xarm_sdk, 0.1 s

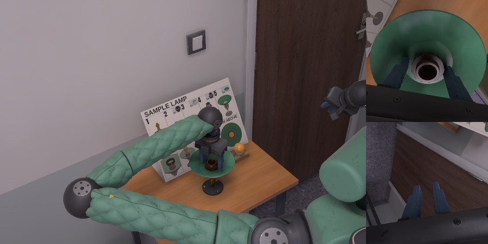R 565 -108 287, 68 18 -71, 36 76 54, 20. L 516 335 130, -1 0 -100, -64 -77 0, 64. Camera -622 494 1220, 79 -5 -61, -11 -99 -7
right.set_servo_cartesian([564.9, -108.4, 287.0, 142.8, 27.1, 135.9])
right.set_gripper_position(155)
left.set_servo_cartesian([515.9, 334.9, 129.9, 179.8, 0.5, -39.8])
left.set_gripper_position(491)

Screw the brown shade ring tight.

right.set_servo_cartesian([564.7, -108.6, 287.0, 142.8, 27.1, 135.9])
left.set_servo_cartesian([515.8, 334.5, 130.4, 180.0, 0.4, -13.9])
